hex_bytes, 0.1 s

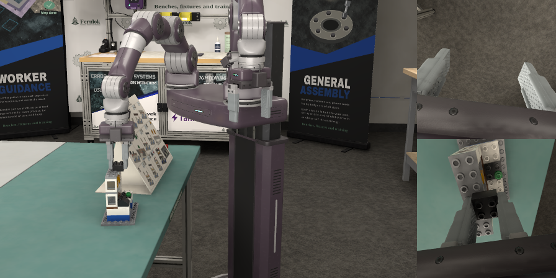R -262 440 1442, -1 100 0, 100 1 6, 30. L 108 271 1324, 0 100 -1, 84 0 54, 94. Base. Camera 1360, 0 25 97, 100 0 0

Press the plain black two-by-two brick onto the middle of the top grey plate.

8007FB80080080080091C800800800800800800000800800800
